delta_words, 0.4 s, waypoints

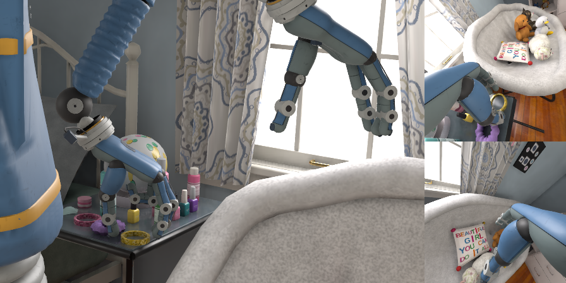R 222 232 1268, 0 100 0, 97 0 23, 154, tips 26 -17 196, 37 167 199, 7 168 200, -22 168 194. L -152 552 1548, 1 100 -4, -99 1 -12, 74, tips 27 -25 198, 42 -125 200, 11 -124 200, -19 -64 107. Camera 585, 1 22 98, 100 -5 0

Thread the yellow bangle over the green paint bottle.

R right 0 tipaway 0 L down 12 close 1t500500500i500500500m500500500r500500500
